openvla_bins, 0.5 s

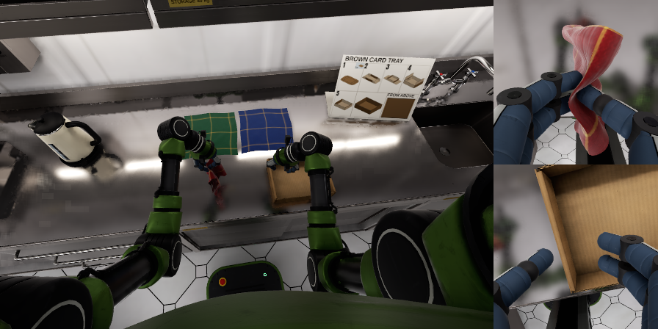R 138 13 884, 0 32 95, 100 2 -1, 40, tips 0 -29 145, 12 28 146, -12 28 147. L -151 8 864, -2 48 88, 100 1 1, 0, tips 0 9 143, 12 -2 146, -12 -2 145. Base. Camera 928, 0 -48 -88

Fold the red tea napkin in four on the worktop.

128 128 128 128 128 128 82 128 128 128 128 128 128 128 128 128 114 131 126 128 120 108 0 128 128 128 128 128 128 128 128 128 128 128 128
